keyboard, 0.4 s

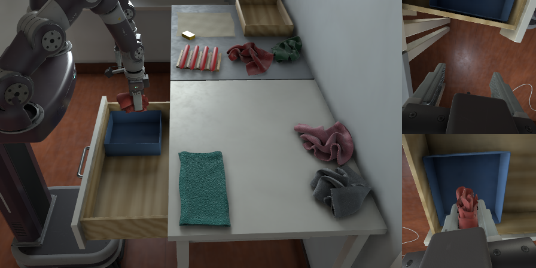R -213 841 1078, -1 100 -1, 19 -1 -98, 28. L -259 793 1263, -1 100 -1, -100 -1 -4, 77. Base. Camera 1015, 1 67 74, 100 -2 0

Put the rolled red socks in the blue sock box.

R> a6 f24 w14 e7 x1 L> d16 r12 w10 z3
